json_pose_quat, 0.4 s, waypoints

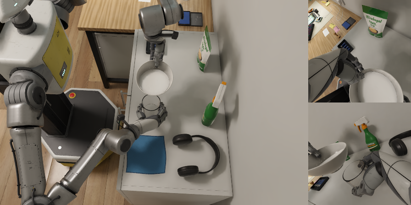R 514 -158 58, 0 91 -42, 100 0 0, 69, tips 12 8 134, 25 93 136, 7 94 135, -11 92 131. L 531 -19 177, -5 -47 -88, -18 -87 47, 1, tips 17 -43 133, 24 -61 135, 6 -60 135, -11 -59 131. Camera 541 -616 976, -2 46 -89, 100 5 1
{"right": {"position": [0.514, -0.158, 0.058], "rotation": [0.381, -0.595, -0.596, -0.381], "gripper": 0.069, "thumb": [0.012, 0.008, 0.134], "index": [0.025, 0.093, 0.136], "middle": [0.007, 0.094, 0.135], "ring": [-0.011, 0.092, 0.131]}, "left": {"position": [0.531, -0.019, 0.177], "rotation": [0.243, 0.966, -0.093, -0.003], "gripper": 0.001, "thumb": [0.017, -0.043, 0.133], "index": [0.024, -0.061, 0.135], "middle": [0.006, -0.060, 0.135], "ring": [-0.011, -0.059, 0.131]}}

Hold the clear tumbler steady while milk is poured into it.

{"right": {"position": [0.513, -0.158, 0.058], "rotation": [0.379, -0.597, -0.597, -0.377], "gripper": 0.053, "thumb": [0.012, 0.026, 0.133], "index": [0.025, 0.085, 0.135], "middle": [0.006, 0.088, 0.135], "ring": [-0.011, 0.089, 0.131]}, "left": {"position": [0.531, -0.019, 0.179], "rotation": [0.246, 0.965, -0.092, -0.006], "thumb": [0.015, -0.068, 0.122], "index": [0.023, -0.044, 0.128], "middle": [0.006, -0.049, 0.130], "ring": [-0.011, -0.055, 0.129]}}
